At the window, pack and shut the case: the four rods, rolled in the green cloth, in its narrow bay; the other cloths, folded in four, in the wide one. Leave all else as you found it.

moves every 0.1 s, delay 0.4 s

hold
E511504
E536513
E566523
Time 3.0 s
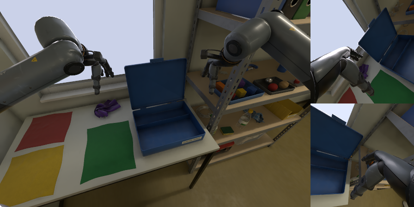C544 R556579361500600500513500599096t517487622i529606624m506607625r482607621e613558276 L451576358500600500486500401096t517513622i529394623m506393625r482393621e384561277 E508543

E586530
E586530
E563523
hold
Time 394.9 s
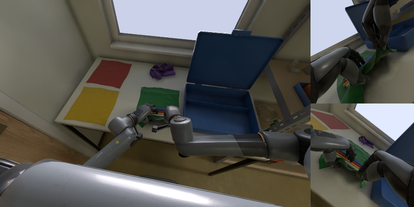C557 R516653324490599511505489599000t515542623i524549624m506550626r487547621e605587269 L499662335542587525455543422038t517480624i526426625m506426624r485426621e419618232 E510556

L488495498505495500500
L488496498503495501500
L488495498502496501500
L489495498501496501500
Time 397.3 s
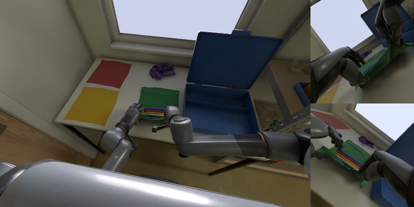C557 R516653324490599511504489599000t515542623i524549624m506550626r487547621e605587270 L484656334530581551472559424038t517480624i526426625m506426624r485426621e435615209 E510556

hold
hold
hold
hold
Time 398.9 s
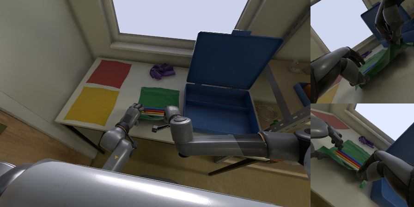C557 R516653324490599511504489599000t515542623i524549624m506550626r487547621e605587270 L484656334530581551472559424038t517480624i526426625m506426624r485426621e435615209 E510556

hold
hold
hold
hold
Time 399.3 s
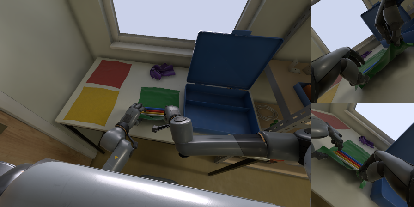C557 R516653324490599511504489599000t515542623i524549624m506550626r487547621e605587270 L484656334530581551472559424038t517480624i526426625m506426624r485426621e435615209 E510556

hold
hold
hold
hold
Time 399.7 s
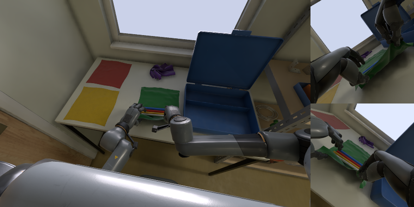C557 R516653324490599511504489599000t515542623i524549624m506550626r487547621e605587270 L484656334530581551472559424038t517480624i526426625m506426624r485426621e435615209 E510556

hold
L499500498
L499501497
L498503496
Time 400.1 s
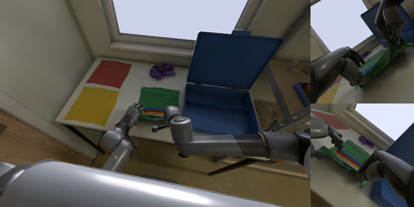C557 R516653324490599511504489599000t515542623i524549624m506550626r487547621e605587270 L484656334530581551472559424038t517480624i526426625m506426624r485426621e435615209 E510556

L496504496
L494505497500499500500
L493507498501498500500
L493507500501497501500
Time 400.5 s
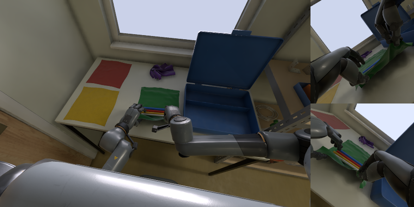C557 R516653324490599511504489599000t515542623i524549624m506550626r487547621e605587270 L484656333530581551472559424038t517480624i526426625m506426624r485426621e435615209 E510556

L494506501500496502500
L493505501500495502500
L493505502501494502500
L495503505
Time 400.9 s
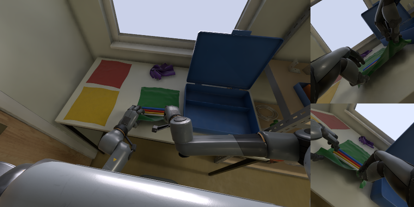C557 R516653324490599511504489599000t515542623i524549624m506550626r487547621e605587270 L481658332530580552473559424038t517480624i526426625m506426624r485426621e435614207 E510556

L497501508
L498501510
L499500510
L500497508
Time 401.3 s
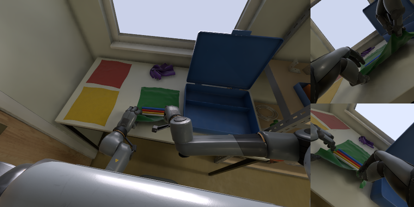C557 R516653324490599511504489599000t515542623i524549624m506550626r487547621e605587270 L478660332524581554476559423038t517480624i526426625m506426624r485426621e442614205 E510556

L500495506
L500492503
L499491501
L499491499
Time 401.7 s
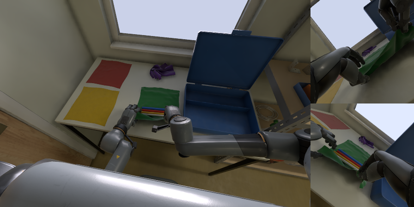C557 R516653324490599511504489599000t515542623i524549624m506550626r487547621e605587269 L477661336523580555477559423038t517480624i526426625m506426624r485426621e442615208 E510556

L499493497
L500494497
L500496498
hold
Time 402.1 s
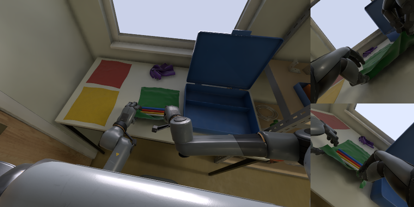C557 R516653324490599511504489599000t515542623i524549624m506550626r487547621e605587270 L477658338523580555477559423038t517480624i526426625m506426624r485426621e441616209 E510556

hold
hold
hold
hold
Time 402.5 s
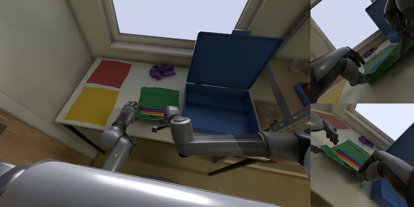C557 R516653324490599511504489599000t515542623i524549624m506550626r487547621e605587270 L477656337523580555477559423038t517480624i526426625m506426624r485426621e441615208 E510556

hold
hold
L500501500
L500502500
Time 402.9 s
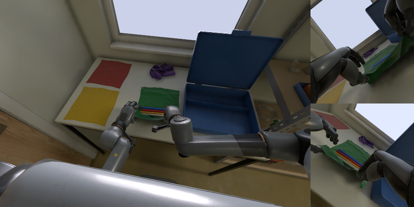C557 R516653324490599511504489599000t515542623i524549624m506550626r487547621e605587270 L477656337523580555477559423038t517480624i526426625m506426624r485426621e441615208 E510556

L500503500
L500505500499500500500
L500506501
L500506502
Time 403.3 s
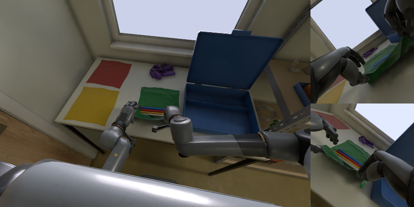C557 R516653324490599511504489599000t515542623i524549624m506550626r487547621e605587270 L477656337523580555477559423038t517480624i526426625m506426624r485426621e441615208 E510556

L500504503
L500502504
L500501504
L500500503
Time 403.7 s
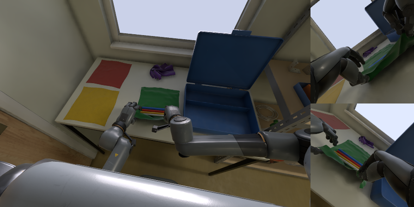C557 R516653324490599511504489599000t515542623i524549624m506550626r487547621e605587270 L477658337523581554477559422038t517480624i526426625m506426624r485426621e441616209 E510556

hold
hold
hold
L500500499t500496500i500502500m500502500r500504500
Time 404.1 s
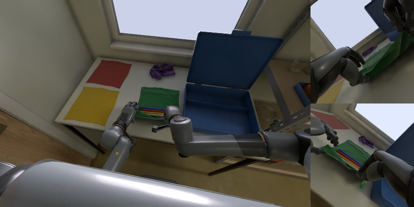C557 R516653324490599511504489599000t515542623i524549624m506550626r487547621e605587270 L477659339523581554477559422038t517480624i526426625m506426624r485426621e441616210 E510556

L499501498t500494500i500504500m500505500r501506500
L499501497i500504500
L499500496t500495500i500504500m500505500r501506500
L499500497t500496500i500504500m500505500r501506500
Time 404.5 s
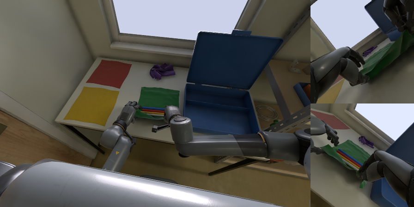C557 R516653324490599511504489599000t515542623i524549624m506550626r487547621e605587270 L477659339523581554477558422038t517480624i526426625m506426624r485426621e441617211 E510556

L499501497t500496500i500504500m500505500r501506500
L499501497t500496500i500504500m500505500r501506499
L499501497t500496500i500504500m500505500r501506499
L500500497t500495500i500504500m500505500r501506500
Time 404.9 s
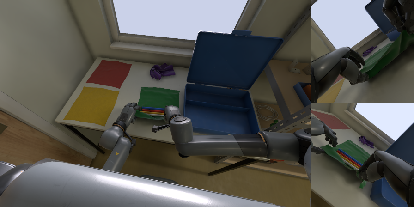C557 R516653324490599511504489599000t515542623i524549624m506550626r487547621e605587270 L477659338523581554477559422028t517475624i526430624m506431624r486432621e441616210 E510556

L500500497t500495500i500505500m500505500
L499500497t500495500i500505500m500505500r500505500
L499501497500501499500t500495500i500505500m500505500r501506500
L499501497t500495500i500505500m500505500r501506500
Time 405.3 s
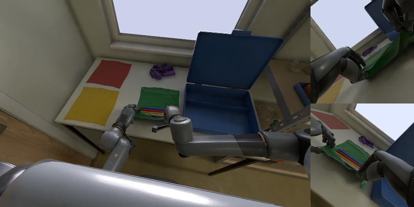C557 R516653324490599511504489599000t515542623i524549624m506550626r487547621e605587270 L476660337523581554477558422018t517470624i525435625m506437624r486440621e441615209 E510556

L499501497t500495500i500505500m500505500r500505500
Lt500495500i500505500m500505500r500505500
Lt500495500i499505500m500505500
Lt500494500i499506500m500505500
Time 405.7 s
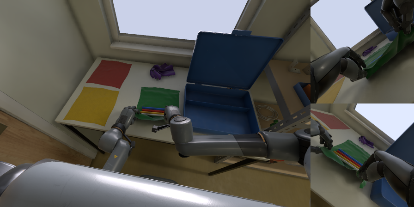C557 R516653324490599511504489599000t515542623i524549624m506550626r487547621e605587270 L476660336523581554477559422007t517465624i525440625m506442625r487445621e440615208 E510556

Lt500493499i499507499m500505499
Lt500490497m500504498
Lt502479492i499512495m500507496
Lt503469487i499517493m500510495
